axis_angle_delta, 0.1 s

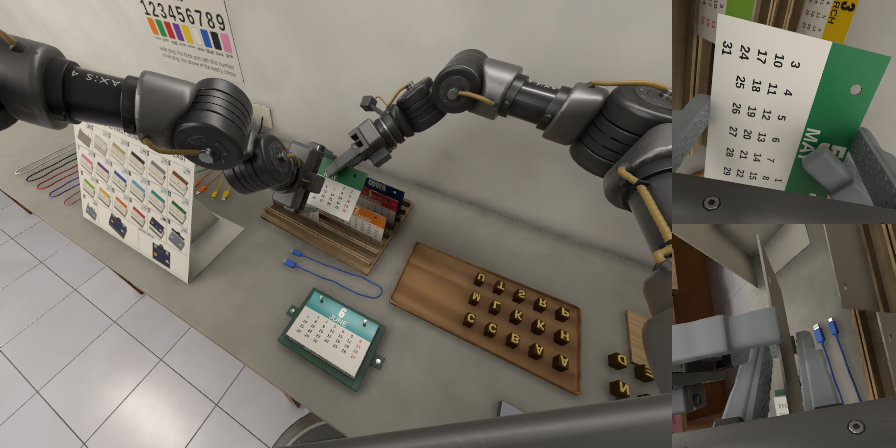R 588 -56 210, -10 80 -59, 57 -44 -69, 20. L 576 -26 192, 57 -45 -69, 55 -42 72, 104. Base. Head -6 50. Camera 127 -9 584, 64 -7 -76, -11 -99 0

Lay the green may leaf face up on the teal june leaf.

right position: 0.3 -1.8 1.4; rotation: -0.10 -0.99 0.00 0.5
left position: -1.8 1.0 -1.6; rotation: 0.54 0.84 0.00 1.1; gripper: 9.8
base: 0.0 0.0 0.0
head: -0.1 0.0
